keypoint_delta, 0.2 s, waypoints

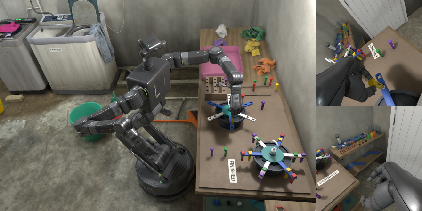R -134 1082 882, 62 76 20, 31 -1 -95, 23, tips 14 20 124, 15 74 125, 7 43 74, -10 41 66, -21 40 60. L 325 1161 1168, 1 100 0, 12 0 99, 6, tips 15 -31 124, 15 -60 126, 7 -45 63, -10 -42 56, -22 -41 51. Base. Camera 1352, -8 66 75, 99 12 0

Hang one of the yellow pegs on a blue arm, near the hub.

R500500500498501504501501496t500500500i500500500m500500500r500500500l500500500 L500522500499501494500501507t501489497i502511497m500500500r500500500l500500500 B500500500
